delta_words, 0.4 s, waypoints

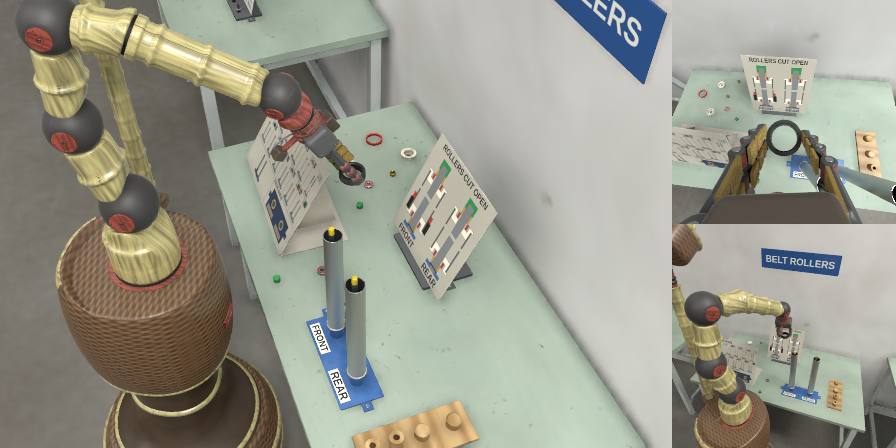R -8 1089 1178, 44 87 23, 45 0 -89, 54. Base. Camera 1539, -2 73 68, 100 3 0

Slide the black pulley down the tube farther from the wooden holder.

R left 35 up 8 near 90 ccw 2 close 12 B500500500
